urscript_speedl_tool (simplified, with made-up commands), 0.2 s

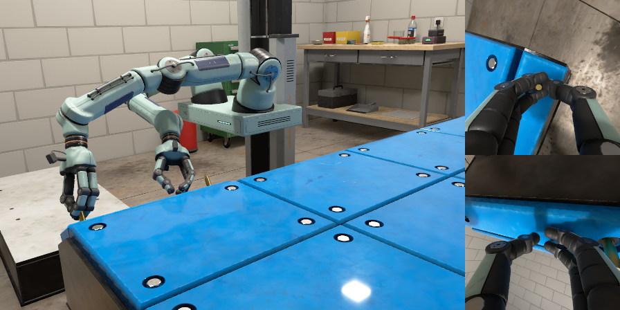R -187 446 1202, 16 56 -82, 92 22 33, 7, tips 0 -16 177, 15 12 175, -15 14 178. L -423 442 1029, 11 85 -52, -82 37 43, 0, tips 0 9 174, 15 1 173, -15 1 173. Camera 483, -1 28 96, 100 3 0

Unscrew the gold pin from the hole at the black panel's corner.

right: speedl(in_tool([0.000, 0.000, 0.000, 0.00, 0.00, 0.00]), a=5)
right: rq_move(207)
right: set_thumb([0.000, 0.000, 0.000])
right: set_index([0.000, -0.005, 0.005])
right: set_middle([0.000, 0.000, 0.000])
left: speedl(in_tool([0.002, -0.004, -0.002, -0.01, -0.02, -1.62]), a=5)
left: rq_move(255)
left: set_thumb([0.000, 0.000, 0.000])
left: set_index([0.000, 0.000, 0.000])
left: set_middle([0.000, 0.000, 0.000])
